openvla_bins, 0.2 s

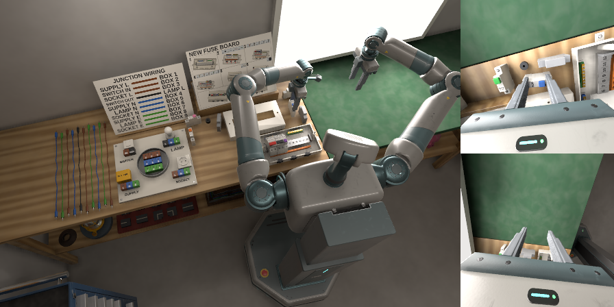R 579 -330 1477, 3 47 88, 25 85 -46, 56. L 328 -256 1646, 2 46 89, 15 88 -46, 44. Base. Camera 1408, -3 -47 -88

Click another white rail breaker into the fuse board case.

128 128 128 128 128 128 112 126 129 109 128 127 127 68 128 128 128
